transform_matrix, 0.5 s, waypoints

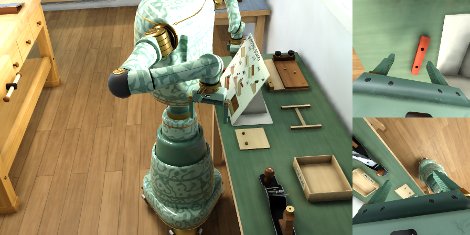R 329 -380 298, -1 0 -100, -99 -15 1, 110. L 118 451 52, 0 0 -100, 24 -97 0, 84. Base. Camera 796 -1442 1157, -40 70 -59, 88 46 -4
right matrix: 0.154 -0.988 -0.012 0.329 -0.988 -0.154 0.000 -0.380 -0.002 0.012 -1.000 0.298; gripper: 0.110
left matrix: 0.971 0.239 0.000 0.118 0.239 -0.971 -0.001 0.451 0.000 0.001 -1.000 0.052; gripper: 0.084
base: 0.000 0.000 0.000

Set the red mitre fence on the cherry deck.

right matrix: 0.153 -0.988 -0.012 0.329 -0.988 -0.153 0.000 -0.380 -0.002 0.012 -1.000 0.298
left matrix: 0.969 0.247 -0.002 0.119 0.247 -0.969 -0.008 0.450 -0.004 0.008 -1.000 0.016
